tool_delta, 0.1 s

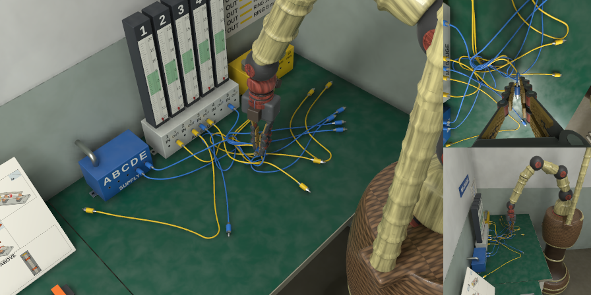R 40 1072 979, -3 100 -4, 87 0 -50, 12. Base. Camera 1186, -5 74 67, 100 6 0

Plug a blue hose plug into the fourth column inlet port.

R514475499501500535488 B500500500
